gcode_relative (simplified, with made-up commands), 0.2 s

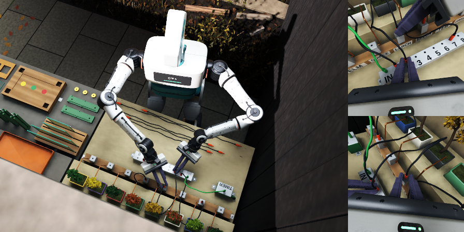R 670 36 92, 55 43 -72, 61 -79 0, 20. L 575 92 60, 59 -39 -71, -54 -84 1, 10. Base. Camera 990 117 1793, -39 -5 -92, -15 99 2

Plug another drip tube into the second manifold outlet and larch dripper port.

T1 G91 G1 X0.0 Y-0.6 Z0.8 A0.0 B0.0 C0.0 S25.2
T2 G91 G1 X0.0 Y0.0 Z0.0 A0.0 B0.0 C0.0 S25.4
